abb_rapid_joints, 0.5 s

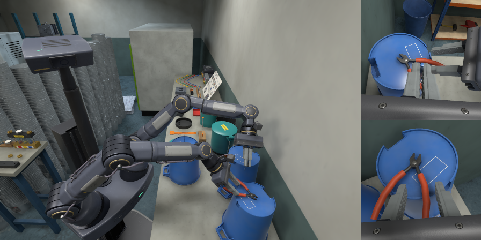R joints -45 60 0 62 122 -44 66, 611 202 276, 71 14 -69, 18 -98 0, 40. L joints 18 38 5 48 26 85 98, 623 275 359, 26 -70 -66, -91 -40 7, 3. Torso joints 588. Base. Camera 650 -318 908, -44 72 -54, 86 52 0
T_ROB_R: MoveAbsJ [-45.5,59.6,0.3,62.2,121.7,-43.8,65.6], vmax, fine, tool0;
T_ROB_R: g_MoveTo 40.3;
T_ROB_L: MoveAbsJ [17.5,38.5,4.5,47.9,26.1,84.8,98.0], vmax, fine, tool0;
T_ROB_L: g_MoveTo 3.1;
Set_torso [587.7];
Set_base [0.0,0.0,0.0];

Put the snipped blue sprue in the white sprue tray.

T_ROB_R: MoveAbsJ [-43.6,59.5,-0.4,65.2,121.5,-38.1,64.0], vmax, fine, tool0;
T_ROB_R: g_MoveTo 34.0;
T_ROB_L: MoveAbsJ [17.6,38.3,4.5,48.1,26.1,84.7,97.9], vmax, fine, tool0;
T_ROB_L: g_MoveTo 0.2;
Set_torso [588.6];
Set_base [0.2,-0.1,0.0];
